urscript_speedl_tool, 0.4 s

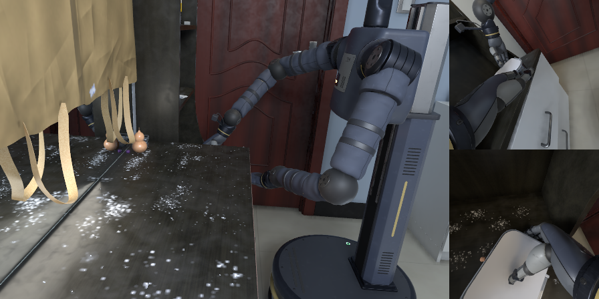R -36 564 1385, 0 84 -54, -80 33 51, 96, tips 15 -12 123, 21 100 126, 4 101 126, -12 105 122, -28 104 102. L 147 618 1217, -16 94 29, 46 33 -82, 18, tips 69 -87 86, 30 -116 117, 5 -125 123, -20 -118 118, -43 -98 103. Camera 621, 2 34 94, 100 -6 0

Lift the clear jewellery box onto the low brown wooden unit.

speedl(in_tool([0.036, 0.002, -0.067, 0.01, -0.01, 0.00]), a=5) # right
rq_move(12) # right
set_thumb([0.000, 0.000, 0.000]) # right
set_index([0.000, 0.000, 0.000]) # right
set_middle([-0.002, 0.013, -0.001]) # right
set_ring([0.000, 0.003, 0.000]) # right
set_little([0.000, 0.000, 0.000]) # right
speedl(in_tool([0.023, 0.061, -0.030, 0.00, 0.00, 0.00]), a=5) # left
rq_move(152) # left
set_thumb([0.000, 0.000, 0.000]) # left
set_index([0.006, -0.050, -0.033]) # left
set_middle([0.002, -0.049, -0.047]) # left
set_ring([-0.003, -0.043, -0.031]) # left
set_little([-0.010, -0.043, -0.028]) # left
